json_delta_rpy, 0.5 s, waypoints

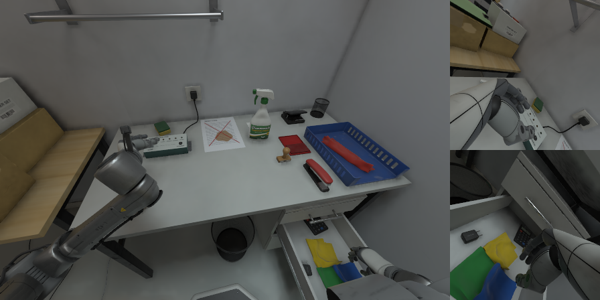R 191 -596 476, 0 -17 -98, 100 4 -1, 28, tips 15 29 134, 25 73 135, 7 73 135, -11 73 132. L 627 153 928, 78 -51 -36, -46 -86 21, 34, tips 14 -25 134, 25 -75 135, 6 -76 135, -11 -77 131. Base. Head -11 43. Camera 133 -18 1296, 72 -14 -68, -20 -98 0

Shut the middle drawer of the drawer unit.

{"right": {"position": {"x": -74.4, "y": 35.5, "z": 40.0}, "rotation": {"roll": -11.5, "pitch": -6.7, "yaw": 1.8}, "thumb": {"thumb_x": 0.4, "thumb_y": -0.4, "thumb_z": 0.0}, "index": {"index_x": 0.0, "index_y": -0.9, "index_z": 0.3}, "middle": {"middle_x": 0.0, "middle_y": 0.2, "middle_z": 0.0}}, "left": {"position": {"x": 0.1, "y": -0.7, "z": 0.3}, "rotation": {"roll": 0.2, "pitch": 0.0, "yaw": -0.2}, "thumb": {"thumb_x": -0.6, "thumb_y": 0.7, "thumb_z": -0.2}}, "base": {"forward": 0.1, "left": 0.0, "turn_left": 0.0}}
